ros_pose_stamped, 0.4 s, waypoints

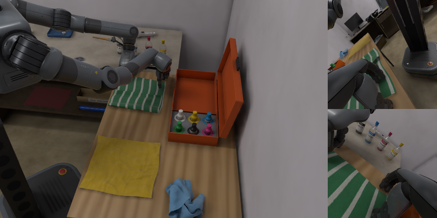R 707 -78 16, 0 1 -100, 69 72 1, 52, tips 17 12 123, 27 81 124, 6 81 124, -13 40 67. L 578 72 16, 0 -1 -100, 68 73 -1, 52, tips 17 -12 123, 27 -81 125, 6 -81 124, -13 -40 67. Base. Camera -104 -1124 1027, 46 58 -67, 80 -60 4
right_pose: {position: {x: 0.7066, y: -0.0778, z: 0.0162}, orientation: {x: -0.372, y: -0.928, z: -0.003, w: 0.000}}
right_gripper: {position: 0.0521}
right_thumb: {thumb_x: 0.0168, thumb_y: 0.0124, thumb_z: 0.1233}
right_index: {index_x: 0.0267, index_y: 0.0810, index_z: 0.1244}
right_middle: {middle_x: 0.0056, middle_y: 0.0810, middle_z: 0.1244}
right_ring: {ring_x: -0.0131, ring_y: 0.0398, ring_z: 0.0670}
left_pose: {position: {x: 0.5776, y: 0.0719, z: 0.0164}, orientation: {x: 0.367, y: 0.930, z: -0.005, w: 0.001}}
left_gripper: {position: 0.0524}
left_thumb: {thumb_x: 0.0165, thumb_y: -0.0123, thumb_z: 0.1235}
left_index: {index_x: 0.0267, index_y: -0.0813, index_z: 0.1247}
left_middle: {middle_x: 0.0056, middle_y: -0.0812, middle_z: 0.1244}
left_ring: {ring_x: -0.0131, ring_y: -0.0399, ring_z: 0.0666}
base: {forward: 0.0000, left: 0.0000, turn_left: 0.000}

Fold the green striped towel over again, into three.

right_pose: {position: {x: 0.7057, y: -0.0803, z: 0.0133}, orientation: {x: -0.372, y: -0.928, z: -0.004, w: 0.000}}
right_gripper: {position: 0.0415}
right_thumb: {thumb_x: 0.0168, thumb_y: 0.0184, thumb_z: 0.1234}
right_index: {index_x: 0.0267, index_y: 0.0760, index_z: 0.1244}
right_middle: {middle_x: 0.0056, middle_y: 0.0760, middle_z: 0.1244}
right_ring: {ring_x: -0.0132, ring_y: 0.0398, ring_z: 0.0671}
left_pose: {position: {x: 0.5763, y: 0.0701, z: 0.0142}, orientation: {x: 0.368, y: 0.930, z: -0.004, w: 0.001}}
left_gripper: {position: 0.0426}
left_thumb: {thumb_x: 0.0165, thumb_y: -0.0173, thumb_z: 0.1235}
left_index: {index_x: 0.0267, index_y: -0.0763, index_z: 0.1247}
left_middle: {middle_x: 0.0056, middle_y: -0.0762, middle_z: 0.1244}
left_ring: {ring_x: -0.0132, ring_y: -0.0399, ring_z: 0.0667}
